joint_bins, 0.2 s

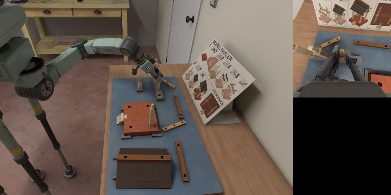R joints -72 90 71 116 112 82 130, 790 128 118, 64 8 -76, 12 -99 -1, 15. Torso joints 603. Base. Camera 614 -676 670, 11 76 -65, 99 -11 3

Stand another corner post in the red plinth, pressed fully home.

128 130 125 127 125 129 128 0 128 128 128 128
